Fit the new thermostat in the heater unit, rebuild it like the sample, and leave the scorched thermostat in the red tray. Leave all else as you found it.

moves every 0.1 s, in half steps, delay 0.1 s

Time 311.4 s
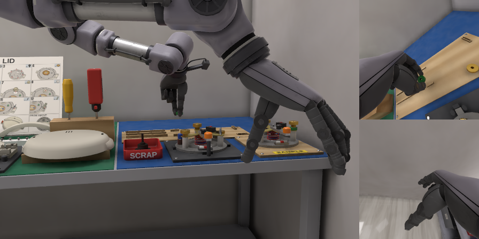C510 R541537375500600500595500470096t515488623i526605624m505606625r484606622l460602603e436475375 L503542540500600500516500401015t515468624i522437625m505441625r488459558l473461553e427479517

L553492415t501490497
L555498414r500499499l500499499
L553500415
L555500416
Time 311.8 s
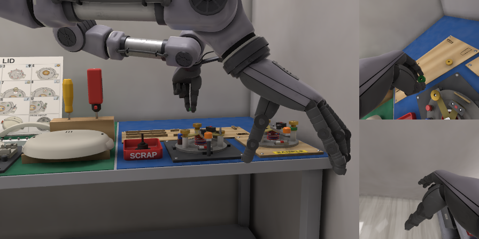C510 R541537375500600500595500470096t515488623i526605624m505606625r484606622l460602603e436475375 L514540522500600500516500401014t515468624i522437625m505441625r488458556l472460551e438486498

L556500415
L551502421
L547510428
L536518442
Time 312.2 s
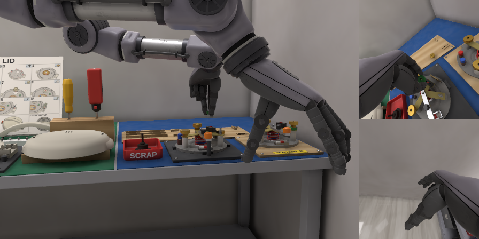C510 R541537375500600500595500470096t515488623i526605624m505606625r484606622l460602603e436475375 L526540504500600500516500401014t515468624i522437625m505441625r488458556l472460551e450485480

L518530469
L504534491
L500522500
hold
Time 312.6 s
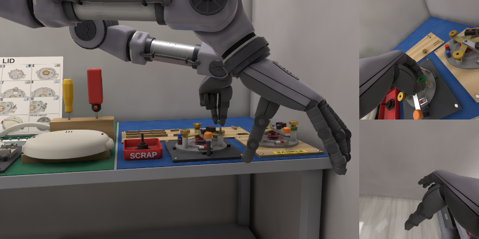C510 R540537375500600500595500470096t515488623i526605624m505606625r484606622l460602603e436475375 L530546498500600500516500401014t515468624i522437625m505441625r488458556l472460551e453484476

hold
hold
L499500502
hold
L499500502
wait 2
